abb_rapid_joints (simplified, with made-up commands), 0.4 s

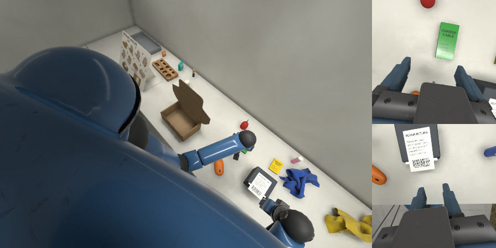R joints 0 -28 142 0 -99 0, 307 -215 188, 26 0 -97, 0 -100 0, 35. L joints -29 9 94 -11 -83 29, 524 17 120, 38 1 -92, 1 -100 -1, 90. Torso joints 781. Base. Camera 80 44 890, 37 33 -87, 66 -75 0
T_ROB_R: MoveAbsJ [-0.2,-27.7,142.0,0.1,-99.3,-0.1], v10, fine, tool0;
T_ROB_R: g_MoveTo 34.9;
T_ROB_L: MoveAbsJ [-29.2,8.9,93.8,-11.3,-83.2,29.2], v10, fine, tool0;
T_ROB_L: g_MoveTo 89.8;
Set_torso [781.0];
Set_base [0.0,0.0,0.0];

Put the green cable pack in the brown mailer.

T_ROB_R: MoveAbsJ [-0.3,-27.8,142.1,0.0,-99.3,0.1], v10, fine, tool0;
T_ROB_L: MoveAbsJ [-32.0,13.2,85.3,-12.9,-78.2,33.2], v150, fine, tool0;
Set_base [0.0,-0.1,0.0];
